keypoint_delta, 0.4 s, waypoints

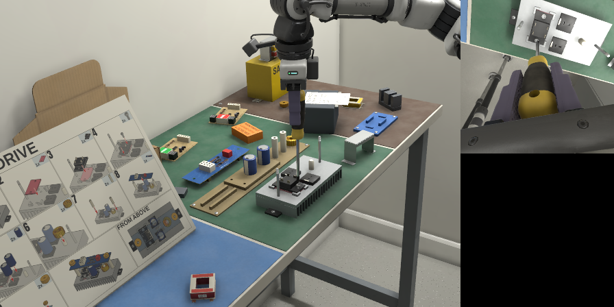R 92 492 1098, 0 100 0, 13 0 99, 31. Base. Camera 697, -3 46 89, 100 7 0

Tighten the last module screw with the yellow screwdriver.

R499499498538500520466501478
